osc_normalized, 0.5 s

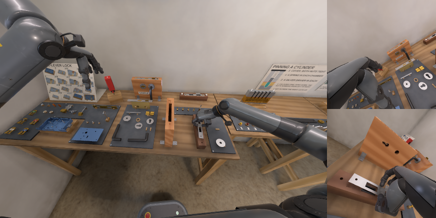R 525 -263 50, 0 3 -100, 38 93 3, 11, tips 17 27 108, 25 63 109, 6 45 63, -13 42 57. L 554 247 389, 0 0 -100, -100 0 0, 96, tips 17 13 122, 29 -106 123, 6 -107 125, -18 -107 121. Base. Camera 131 -6 613, 70 -5 -71, -7 -100 0

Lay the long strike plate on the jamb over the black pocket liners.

[0.001, 0.010, -0.035, -0.040, 0.017, 0.070, 1.00, 0.011, 0.000, -0.002, 0.000, 0.000, 0.000, 0.000, 0.000, 0.000, -0.001, 0.011, -0.009, 0.000, 0.000, 0.000, 0.000, 0.000, 0.000, -1.00, 0.000, 0.000, 0.000, 0.000, 0.000, 0.000, 0.000, 0.000, 0.000, 0.000, 0.000, 0.000, 0.000, 0.000, 0.000]
